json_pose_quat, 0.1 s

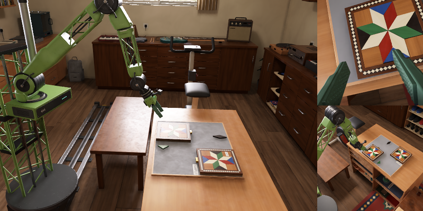R 839 184 113, 56 13 -82, 24 -97 0, 70. Base. Camera 1243 -1199 831, -27 87 -42, 95 30 2
{"arm": {"position": [0.839, 0.184, 0.113], "rotation": [0.034, -0.947, -0.114, -0.297], "gripper": 0.070}, "base": [0.000, 0.000, 0.000]}

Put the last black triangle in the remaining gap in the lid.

{"arm": {"position": [0.827, 0.178, 0.118], "rotation": [0.037, -0.934, -0.113, -0.336]}}
